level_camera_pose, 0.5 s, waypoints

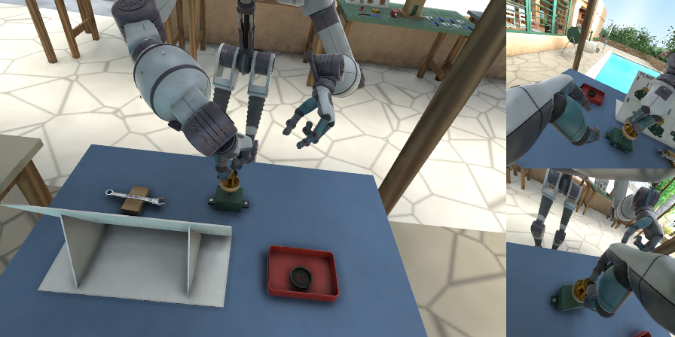R 2 580 575, 1 100 -1, 56 0 83, 1, tips 24 43 133, 27 74 136, 9 55 93. L 177 520 681, -65 64 -40, -52 1 85, 26, tips 22 -26 153, 22 -90 155, 9 -54 92. Camera 716, 7 69 72, 99 -10 0
R501645394501600499556500583001t500500500i500500500m500500500 L544630420435564460448501585026t500500500i500500500m500500500

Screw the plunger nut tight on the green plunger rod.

R500645394500600499556500583000t501504498i501494498m500499496 Lm500500499
